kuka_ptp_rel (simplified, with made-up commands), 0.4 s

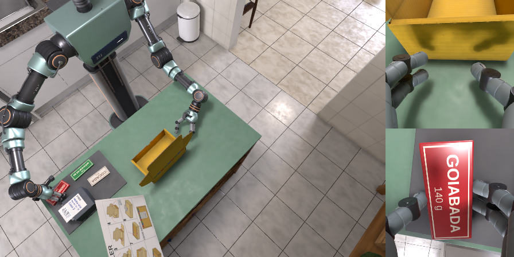R joints -2 68 57 78 -81 -43, 338 -692 29, -3 12 -99, 98 19 0, 50, tips 0 -34 145, 12 33 146, -12 33 146. L joints 34 -8 52 52 -77 -7, 614 -38 45, 12 -85 -52, -99 -4 -16, 50, tips 0 34 146, 12 -33 146, -12 -34 147. Torso joints 795. Base. Camera 1003 -370 1251, -27 30 -91, 76 65 -1

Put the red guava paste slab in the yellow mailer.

R: PTP_REL {A1 7.69, A2 -0.19, A3 0.00, A4 -7.36, A5 -11.44, A6 2.06}
R: GRIP(34.6)
L: PTP_REL {A1 0.04, A2 0.04, A3 -0.09, A4 0.06, A5 0.01, A6 -0.05}
